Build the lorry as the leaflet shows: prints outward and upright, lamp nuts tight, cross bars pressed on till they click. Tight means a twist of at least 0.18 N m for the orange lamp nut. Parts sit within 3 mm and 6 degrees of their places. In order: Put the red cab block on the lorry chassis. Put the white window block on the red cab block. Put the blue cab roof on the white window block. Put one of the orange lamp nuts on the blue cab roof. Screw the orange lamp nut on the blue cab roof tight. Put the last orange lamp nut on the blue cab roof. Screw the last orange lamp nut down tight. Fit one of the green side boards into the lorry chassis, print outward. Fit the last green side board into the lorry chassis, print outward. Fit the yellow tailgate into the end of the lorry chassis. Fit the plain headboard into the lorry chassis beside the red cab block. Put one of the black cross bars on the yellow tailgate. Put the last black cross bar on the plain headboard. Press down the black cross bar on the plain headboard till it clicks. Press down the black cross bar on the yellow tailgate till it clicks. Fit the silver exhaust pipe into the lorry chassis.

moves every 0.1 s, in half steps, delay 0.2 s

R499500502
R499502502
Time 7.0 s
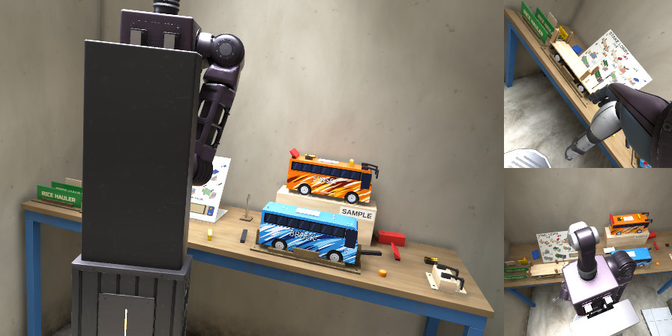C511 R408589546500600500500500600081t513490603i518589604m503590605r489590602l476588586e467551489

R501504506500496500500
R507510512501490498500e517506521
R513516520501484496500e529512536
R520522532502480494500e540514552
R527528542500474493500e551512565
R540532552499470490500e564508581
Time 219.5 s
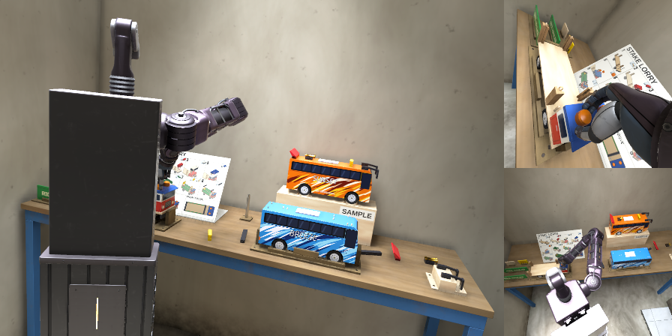C511 R419598606501600500444500583029t512518604i520560605m506560605r492534554l481533547e489518584

R500500500500500500500
Rl500500501
hold
hold
R497500498499500502500
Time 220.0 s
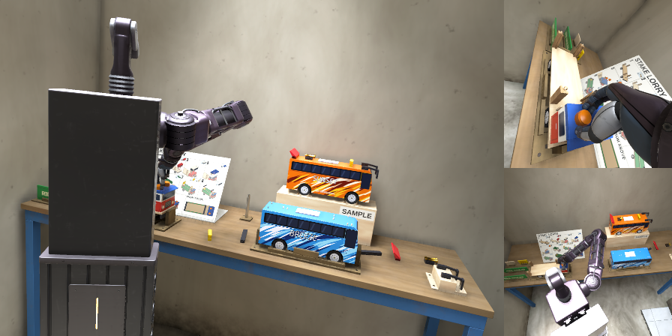C511 R419598606500600501442500581029t512518604i520560605m506560605r492534555l482533550e490519584

Rt500504500i500496500m500496500e507510497
R497500498
Rt500504500i500496500m500496500
Rt500503500i500496500m500501500
Rt501500500i499500500m500499500
Rt501511497i499495499m499494498r500500499l500500499
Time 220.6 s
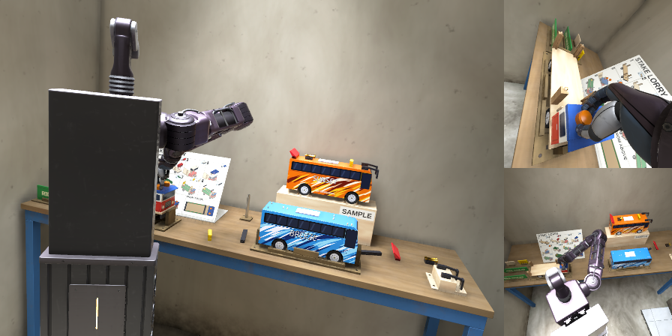C511 R418599606500600500442500581023t512522604i520557605m506558605r492534555l482533550e491520584

Rt502522493i498490497m499489496r500500497l501500498
Rt502520493
R498498499t502520493i499489496m500490496l501500498
Rt502520493i499489497m500489497r500500498l501500498
Rt502521493r500500498
R498498499500508500500t502522492m500489496r500500498l500500498e503508499
R498498499500516500500i498489497r499500498l500500498e502518501
R498498499500526500500t502523491r499500498e498528503
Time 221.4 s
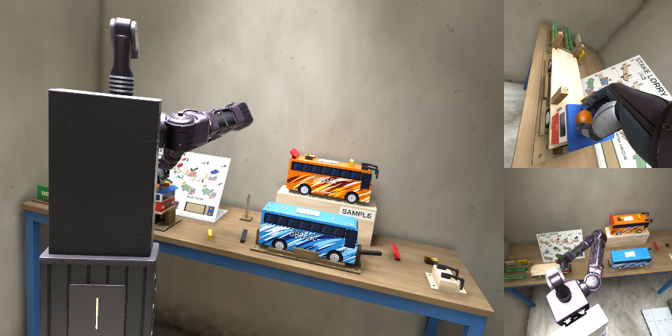C511 R418599606500600500443499582019t513524604i520555605m505556605r492534551l483533546e491521584

R498498499498534499500i498488496m500489495r500500498l500501498
R497498498498538499500t503524491r500501498
R497498498501540498500t503524490m500488495
R498498499501540498500t504525490i498488496l500501499e470502516
R498498499500540500500t504526490r500501499
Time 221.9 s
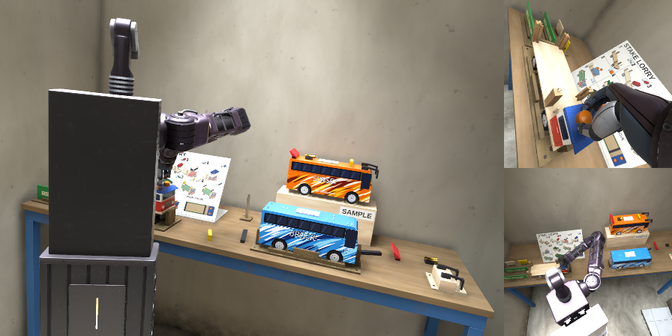C511 R418599606500600500468500595019t511524604i520555605m505556605r492535548l482534544e488526586

R498498499500538500500e468494515
R499498497500538500500t505527489i497487496m499487495l500501500e461488515
R498498499499540497500t506527488i497487495m499486494r500501499e453482517
R498498499499540497500t506528488i497486495e454480515
R498498499500540500500t507528488e446468512
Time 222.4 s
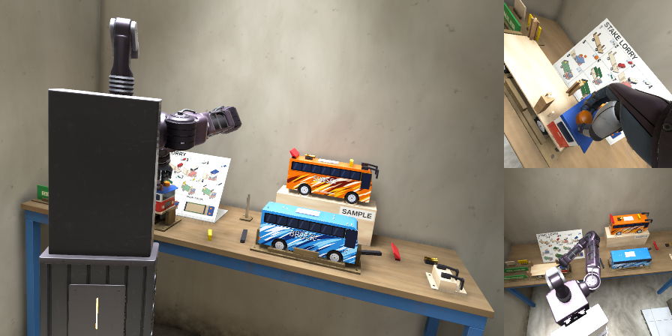C511 R418599606500600500505500600018t510524604i520555605m506556605r492536547l482535543e478524590

R498498499500538500500e443458510
R499498497500532500500e451462506
R499498497498524499500e465474503
R501498498498514499500
hold
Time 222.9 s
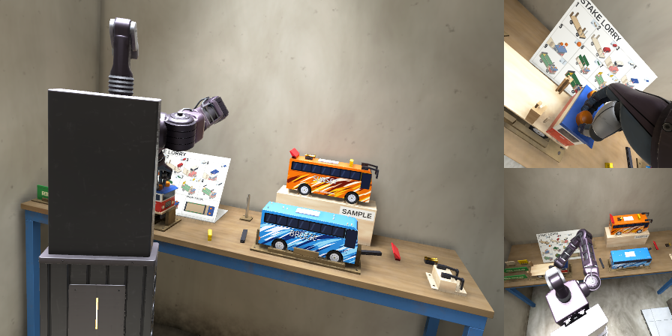C511 R418599606500600500532500595018t509524604i520554605m506556605r492536547l482535543e466517592

Rt509529487
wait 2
Rt505515495i499493498m499493497
Rt499500500i500499500m500499500
Rt500498500i500502500m500502500
Rt500496500i500504500m500504500
Rt500496500i500505500m500505500
Rm500503500
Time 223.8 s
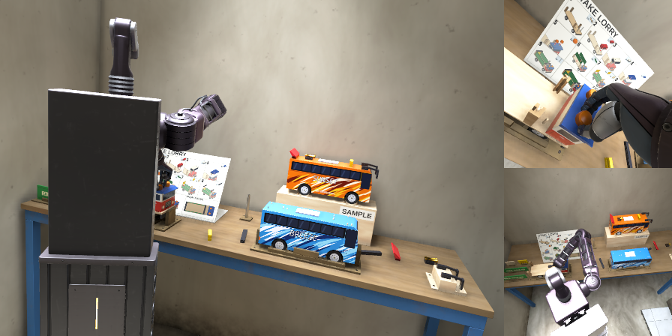C511 R418599607500600499533501594025t509521604i520557605m506558605r492536547l482535543e466516592

Rt501497500i500501500r500500501l500500501
Rt502499500i500501500r500498505l500500503
Rt503499500r500499504l500498504
Rt502500500r500498504l500499502
Rr500499504l501498503
Rt501500500r500499504l501499503
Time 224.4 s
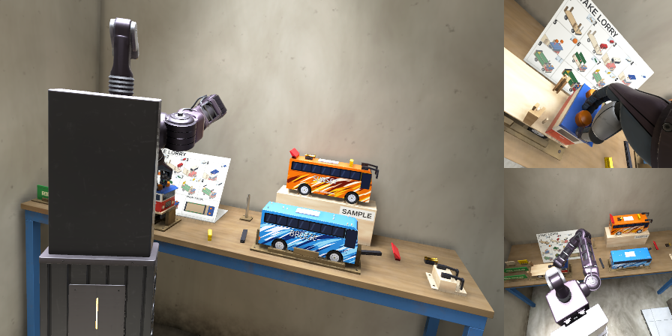C511 R418598607500600499533501594030t512518604i520561605m506561605r492535551l482534546e466516592

Rr500500503
R498498499502496501500
R498498499502474501500l500500501e509482494
R499498497500448500500
R498498496501432498500
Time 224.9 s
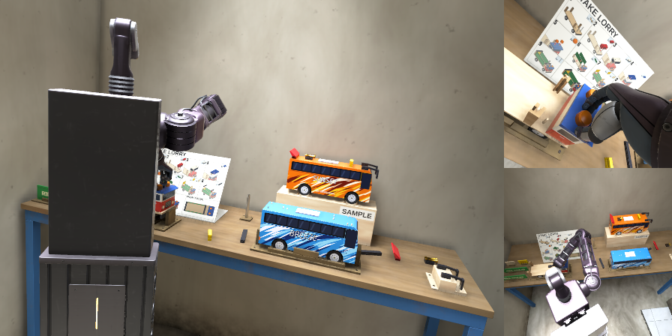C511 R418598607500600500527500596030t512518604i520561605m506561605r492534555l482533549e466515592

R498498496500430500500e564508482
R498498496500432500500e581528479
R499500497500430500500e590544473
R499500497502432501500e585542470
R498498499502436501500t500504500i500495500m500495500e570536470
